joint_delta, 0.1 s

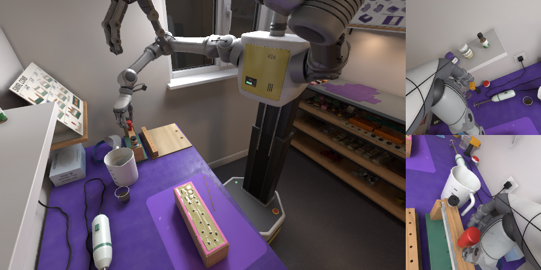R joints 53 84 -75 85 -61 33 142, 624 -428 168, 0 0 -100, 84 55 0, 37, tips 14 24 134, 26 78 136, 6 77 135, -11 45 68. L joints 111 39 -64 89 79 -97 73, 675 -6 606, 0 0 -100, -100 0 0, 104, tips 9 10 133, 25 -112 135, 6 -113 135, -11 -113 131. Torso joints 886. Base. Camera 893 461 687, -54 -61 -58, -74 67 -1

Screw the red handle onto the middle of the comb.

R455442591398598680191501t500500500i500500500m500501500r500499503 L500499500497500500498500 T499 B500500500
